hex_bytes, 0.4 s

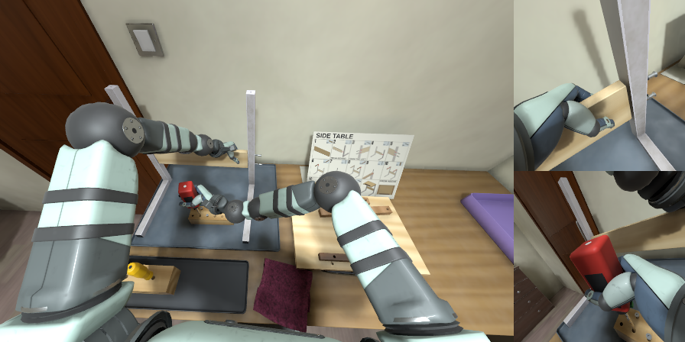R -246 505 308, -95 26 -19, -21 -3 98, 15, tips 13 22 102, 18 51 103, 4 48 103, -10 59 102. L -73 515 517, 46 89 -3, -6 0 -100, 9, tips 12 -22 105, 18 -44 105, 3 -44 105, -11 -44 102. Base. Head 6 48. Camera 698, 1 75 66, 100 -1 0

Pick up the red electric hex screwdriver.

9026A362F7A086A88EFFF8008008007FE7FD7F17FE80D80A8087EE7FF800800800800800800FFF800800800800800800800800800800800800800800800800800
